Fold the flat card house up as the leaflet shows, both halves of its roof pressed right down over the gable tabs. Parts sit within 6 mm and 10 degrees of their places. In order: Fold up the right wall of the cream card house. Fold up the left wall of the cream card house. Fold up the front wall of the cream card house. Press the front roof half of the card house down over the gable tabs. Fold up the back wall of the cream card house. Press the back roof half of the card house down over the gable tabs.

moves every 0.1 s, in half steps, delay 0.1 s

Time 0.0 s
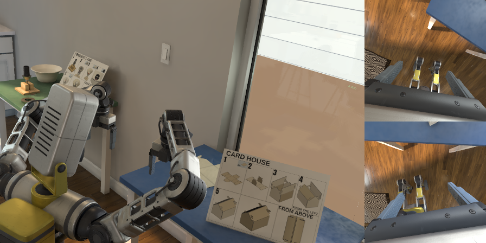C523 R507673526500600500587500451110e519636457 L440677586500600500587500451110e376655593

hold
R500496500 L500496500
R500484500e500484500 L500484500e500484500
R500468500e500466500 L500468500e500466500
R500454500e500456500 L500454500e500456500
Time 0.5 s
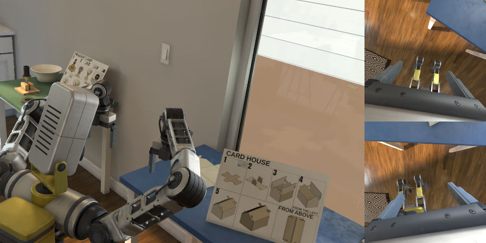C523 R507670526500600500587500451110e518635457 L440674586500600500587500451110e376653593

R500446500e497454501 L500446500e504452497
R500452500e497456501 L500450500e501454498
R500456500e500458500 L500456500e500458500
R500460500e500458500 L500460500e499460502
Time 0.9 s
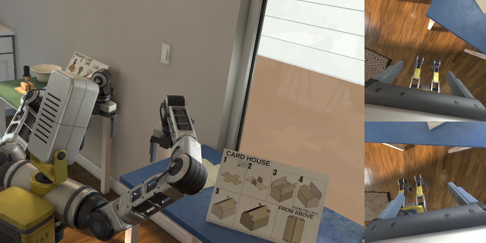C523 R507660526500600500587500451110e518625457 L440664586500600500587500451110e376644592

R500460500e500458500 L500460500e500458500
R500458500e500458500 L500460500e500458500
R500458500e500458500 L500458500e500458500
R500462500e500460500 L500462500e499460502
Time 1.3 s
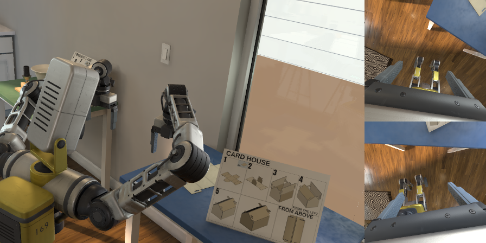C523 R507651526500600500587500451110e518616457 L440655586500600500587500451110e376635593

R500474500e504464497 L500474500e496466503
R500488500e504480497 L500488500
hold
hold
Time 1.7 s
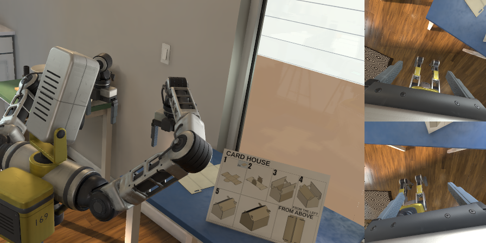C523 R507647526500600500587500451110e519609456 L440650586500600500587500451110e376628593

hold
hold
hold
R503500499500502500500
R509500496502504501500
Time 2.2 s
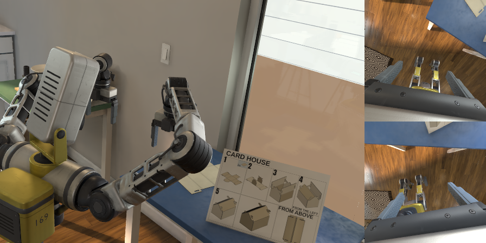C523 R507646526500600500587500451110e519609457 L440650586500600500587500451110e376628593

R519502489504510502500
R529504483505514503500e506516471
R538508479507518504500e506520462
R542512474509522505500e508528457
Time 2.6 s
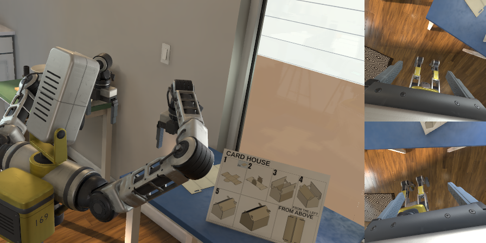C523 R512647523498600503583503444110e520611453 L440650586500600500587500451110e376628593

R547520470510526507500e513538453
R550526467510526512500e516546452
R550534467511526514500e517554453
R547544470511526514500e518564455
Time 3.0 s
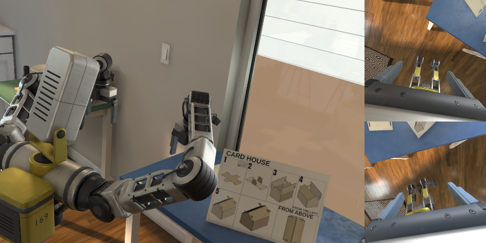C523 R522652517493599512571513430110e522619443 L440650586500600500587500451110e376628593

R540554475510526516500e520572461
R531562484508522520500e522576471
R522568496508518520500e523580480
R511572505505514521500e526584493
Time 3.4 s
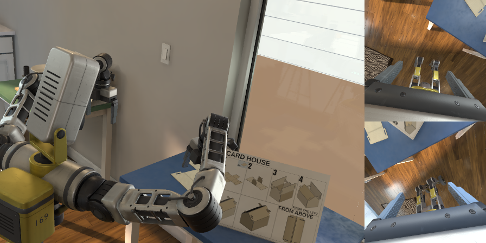C523 R530664512482596521555527421110e527634435 L440650586500600500587500451110e376628593

R498572517503510520500e528582507 L500500500
R485572530503504520500e529580519
R473568540503498517500e529574531
R464562549501494516500e527572543
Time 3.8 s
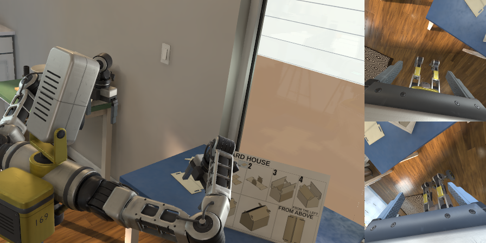C523 R528681518468591526545538419110e534656437 L440650586500600500587500451110e376628593

R455556553498492513500e526562554 Le498500499
R448548554498488508500e524550559
R443538554498486504500e521538560
R443534550497484501500e517528563
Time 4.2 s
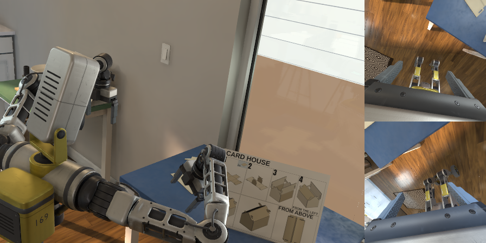C523 R519690528460589522548541422110e538666447 L440650586500600500587500451110e376628593

R446526544498484499500e514518561
R451522538499486497500e509514556
R455518531497488496500e508506551
R460514525498488495500e505502547
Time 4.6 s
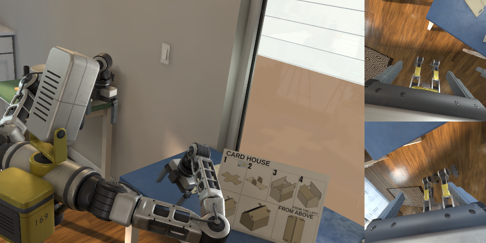C523 R508696537459590516557539427110e541670460 L440650586500600500587500451110e376628593

R469510520498490495500e504500536
R477506515500492496500e503498526
R485504508499496497500e502496514
R491502504
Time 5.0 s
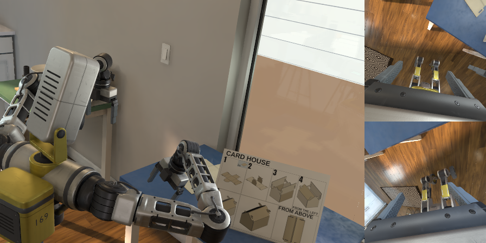C523 R501698541462592512563536431110e542670468 L440650586500600500587500451110e376628593

R499500502500498500500
hold
R500500500
hold
B501500501
B503500506
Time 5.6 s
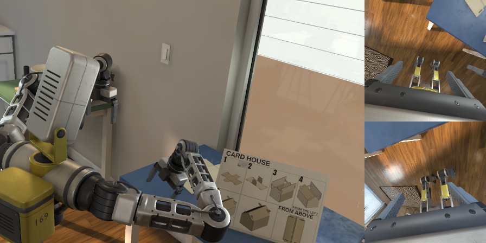C523 R501698542462592512564535431110e542670470 L440650586500600500587500451110e376627593

B506500515
B509500524
B513500533
L499500502 B517501541
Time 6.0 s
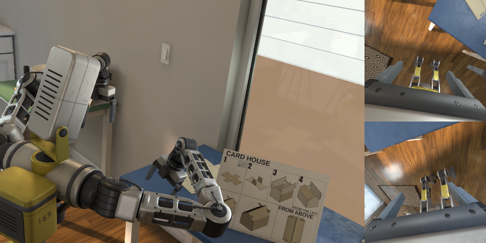C523 R500698547461592510566535434110e544670477 L437650589500600500589500455110e373627593

B520501548
R498500504 B522501555
R499500502 L498500499 B525501562
B528502568
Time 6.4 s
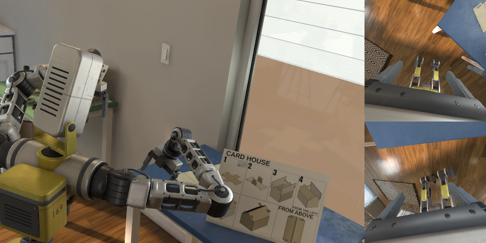C523 R494698566460592505575535444110e548670502 L426650599500600500595500468110e362628594

B530502573
B531502577
B532502580
B533503582
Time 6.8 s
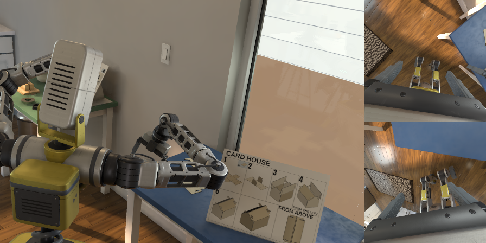C523 R481698593460592496585535461110e547670542 L407650610500600500599500489110e345628592

R497500501 B534503583
B534503584
B533503583
L498500499 B533503582
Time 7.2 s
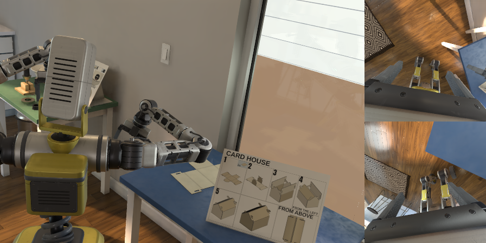C523 R458698619462592486592535483110e535670587 L383650618500600500599500513110e327628585

L498500499 B532502579
B531502576
B529502571
B526502566
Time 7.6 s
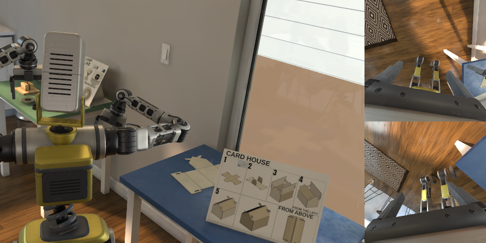C523 R432698639467592478593535505110e513670625 L358650620500600500593500536110e312628575

B524501560
R503500499 B522501554
L502500501 B519501547
B515501539
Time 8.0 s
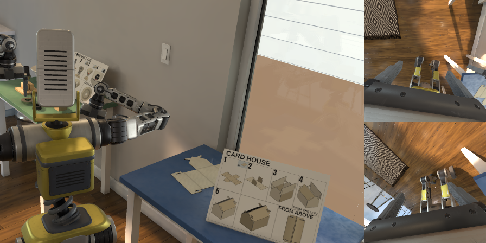C523 R408698649471592472591535522110e491670651 L340650618500600500585500553110e302628565

B512500530
B509500521
R502500501 L502500501 B505500513
L502500501 B503500505
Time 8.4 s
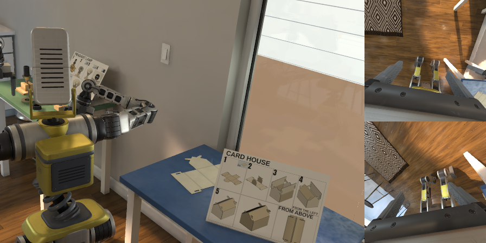C523 R395698653474592469588535531110e477670663 L330650615500600500579500561110e298628558

B505500497
R502500501 B513500491
B522499487
B531499482
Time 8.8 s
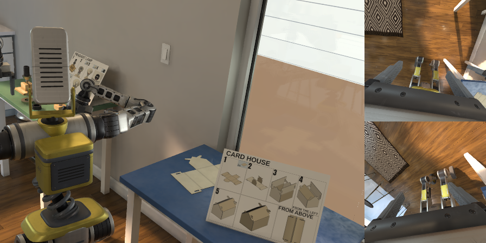C523 R394698655474592470588535531110e477670664 L329650617500600500580500560110e297628562

B539499477
B546499473
L499500502 B552499469
L501500503 B558498466
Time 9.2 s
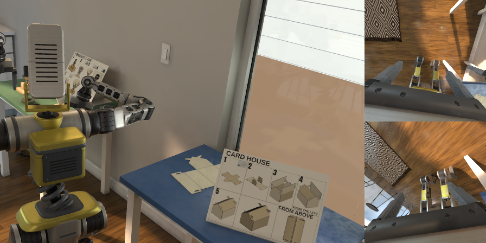C523 R392698669472592472590535525110e475670672 L324650635500600500583500555110e288628582

R502500501 B563498463
B566498461
B569498459
B571497457
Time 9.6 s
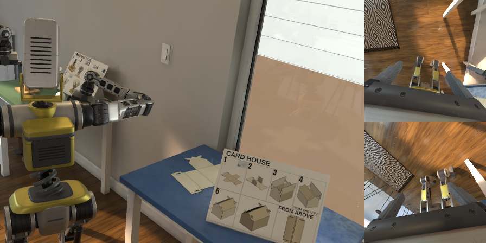C523 R390698692469592475592535515110e473670686 L319650666500600500589500546110e277627616

R500502500500502500500 B572497457
B571497457
R500500500 B570497458
B568497459
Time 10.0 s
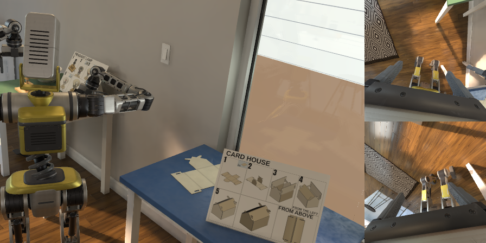C523 R391698722466592480594535501110e473670706 L317650706500600500595500532110e269627668

B565498462
B560498464
B554498467
B548499471
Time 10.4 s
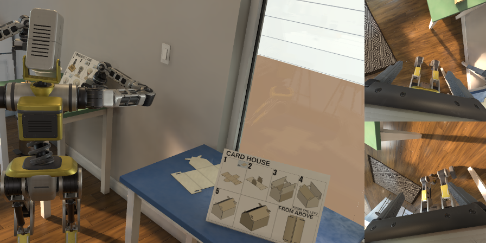C523 R395698745464592484593535490110e474670720 L320650738500600500598500522110e267627704

B542499475
B535499479
B527500484
R501500498500498500500 L499498497 B518500489
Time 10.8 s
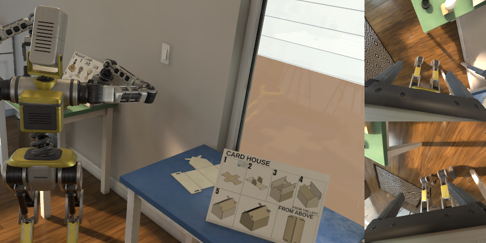C523 R398698758463592486592535484110e475670726 L323650756500600500599500515110e268627722

B510500494
hold
L501500498 B501500496
B501500492
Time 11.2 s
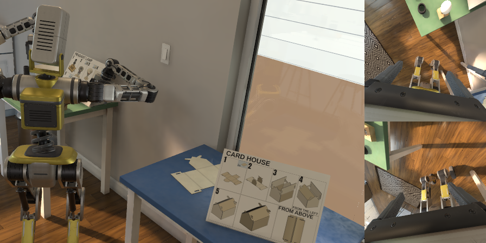C523 R400698763462592486592535483110e476670729 L324650762500600500599500513110e269627729

R499500502 B503500486
B504500482
B506500477
R501500498 L502500501 B507500473
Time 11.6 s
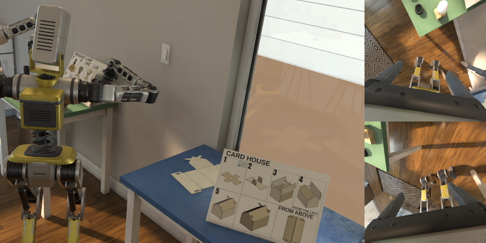C523 R403698762462592488591535480110e478670726 L327650764500600500600500509110e271628733

B507500468
B508500464
B509500459
R502500501 B510499455
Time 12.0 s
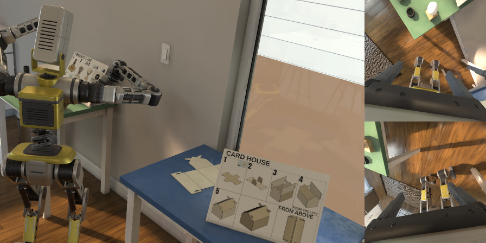C523 R413698760461592492589535470110e484670715 L338650771500600500600500499110e279628748

R502500501500502500500 B511499451
B511499448
B512500444
B513500441
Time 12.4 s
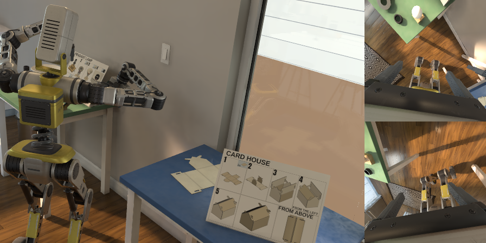C523 R424698757460592498584535458110e488670704 L351650777500600500599500486110e289628760

B514499437
B515499434
L503500499 B515499430
B516499428
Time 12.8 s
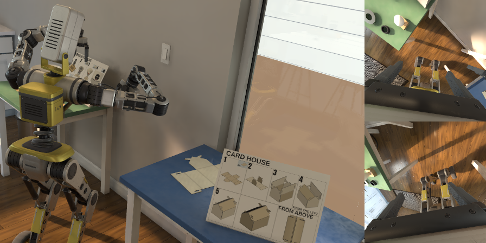C523 R441698749460592506573535441110e493670681 L374650783500600500594500465110e313627783

B516499425
R501500498 B517499423
B518499420
B518498418
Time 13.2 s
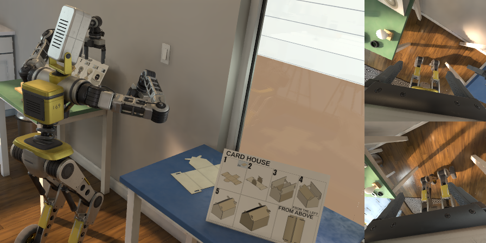C523 R457698736463592515558535427110e493670657 L400650785500600500584500445110e340627798

B518498417
B519498416
B519499414
B519499412
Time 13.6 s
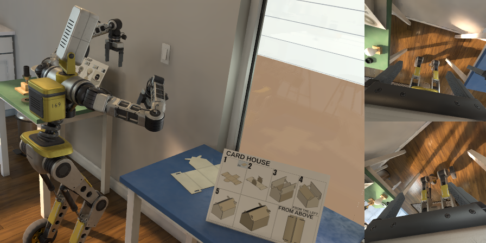C523 R469698720467592523541535416110e488670639 L424650780500600500570500429110e364627805

B519499412
B519498412
B520498411
B520498411
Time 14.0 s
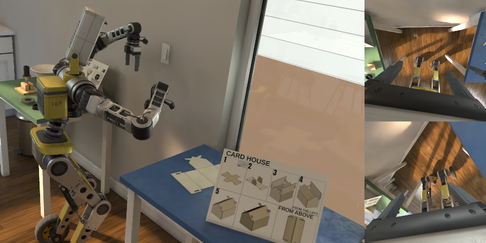C523 R480698696475592531514535408110e472670610 L454650767500600500546500411110e409627807

B519499411
B519499412
B519499412
B519498413
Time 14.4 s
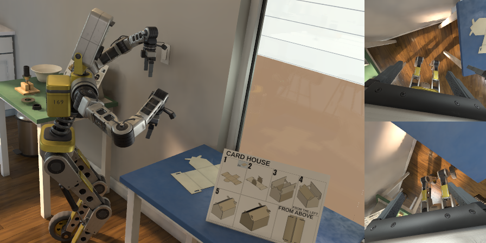C523 R483698675483592536493535407110e458670595 L474650750500600500524500403110e435627801

B519498415
B519498416
B518499418
B517499420
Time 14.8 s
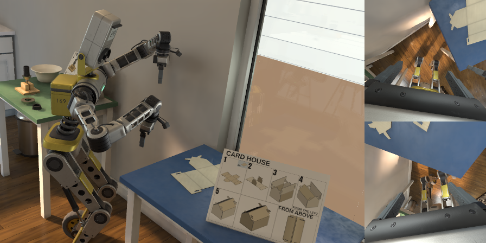C523 R481698652493592539469535412110e437670581 L491650727500600500499500400110e467627786

B517499422
B517499424
B516499426
B516499429
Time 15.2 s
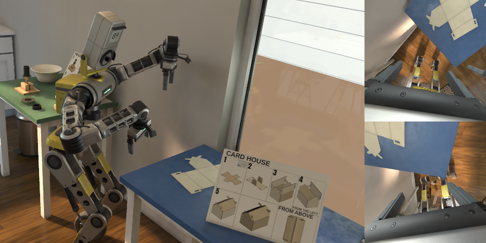C523 R474698632502592540450535421110e415670573 L501650702500600500476500403110e491627766

R500500500 B515499432
B514499435
B513499439
B513499443
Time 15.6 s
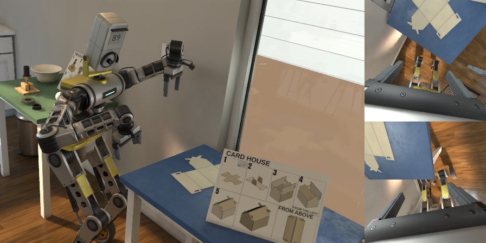C523 R463698614511592539433535435110e390670571 L505650677500600500454500411110e512627738

B512500446
B511500449
B510500453
B509499458
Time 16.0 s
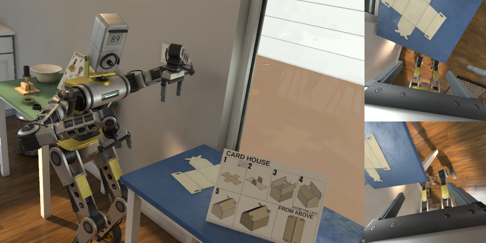C523 R454698605516592537425535445110e378670572 L505650661500600500442500418110e519627724

B508499462
R502500501 L501500503 B508500467
B507500471
B506500475
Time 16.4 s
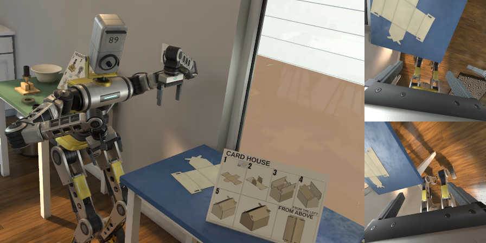C523 R446698598520592535419535454110e366670574 L503650648500600500433500425110e524628709

B504500479
B503500484
R502500501500498500500 B502500489
B502500494
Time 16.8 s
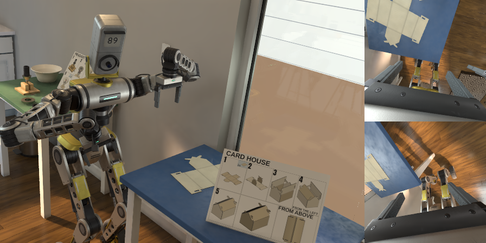C523 R441698595522592533416535459110e360670576 L501650641500600500428500430110e526628700

hold
hold
hold
hold
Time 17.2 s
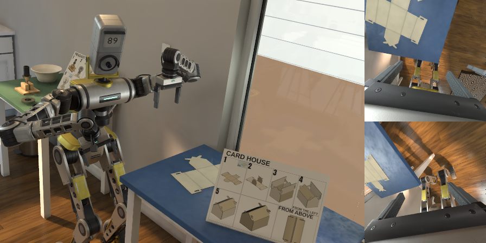C523 R441698595522592533416535459110e360670576 L501650640500600500428500431110e526628699

hold
R515504510499500497460 L520514501499498497460e505500516
R530510520497498496460 L539530502496496496460e511498532
R546516532496496494460 L561544504495494493472e513496549
R557518538497496492460 L576554505493494492500e513496554
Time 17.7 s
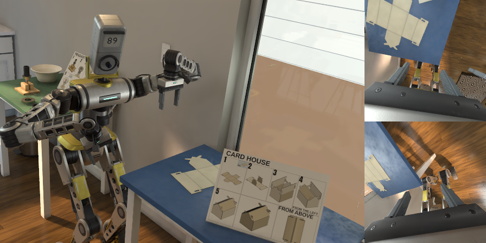C523 R444699597524592533417536458070e362671576 L505653640502600499429500430070e528627703

R562520541497496492460 L582558506494494490500e516510548
R564520542496496491466 L582560506494494490500e520526539
R564520542496496491500 L580560505493492492500e520534535
R564520542496496491500 L582560506491492491500
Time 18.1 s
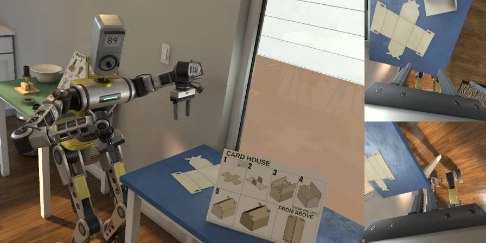C523 R457703605528591531420540455000e374675574 L522665641508599494432502426064e531630712

R562520541496496491500 L582560506492492489500
R561520542496496491500 L582558506492494489500
R561520542496496491500 L580558505494494490500
R564520542496496491500 L582558506494492490500
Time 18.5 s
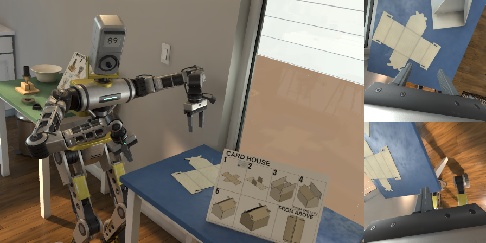C523 R472708615533590529425543451000e391680574 L541680643516598489437502422064e535639720

R564520542496496491500 L581560503492492489500
R562520541496496491500 L582558506492492489500
R562520541496496489500 L582558506492494489500
R562520541496496489500 L580558505492494489500
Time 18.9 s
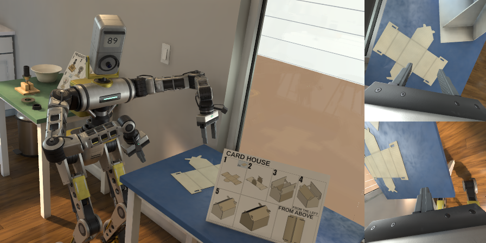C523 R484712623537589527428546447000e401683577 L557691644523596486441502419064e537644723

R561522542496496491500 L580560505494492490500
R561522542496496491500 L580560507493492492500
R562522541496496491500 L580560505491494491500
R561524540496496491500 L580562505492492489500
